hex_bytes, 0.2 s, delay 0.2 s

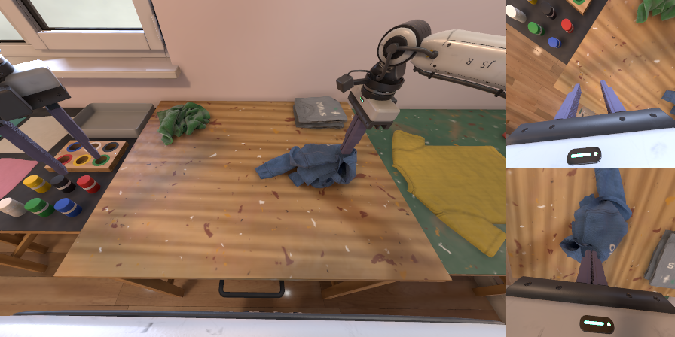R 267 368 376, 0 100 0, 1 0 100, 3. L -359 276 251, 0 100 0, 71 0 70, 49. Base. Camera 1306, 0 77 63, 100 0 0

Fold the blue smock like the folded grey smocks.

70B7FB8CF800800800FF98008008008008008009DB800800800
